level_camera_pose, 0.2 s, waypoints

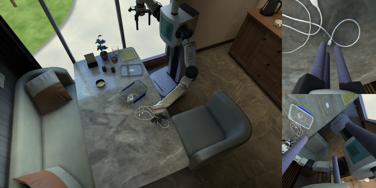R -36 866 1253, 0 100 0, -51 0 86, 116. L 86 1424 628, 0 100 0, 95 0 -30, 27. Camera 2218, -4 84 54, 100 5 0
R491716563500600500449500586116 L521856407500600500595500470027

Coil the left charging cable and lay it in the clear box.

R491717563 L521858406500600500595500467027
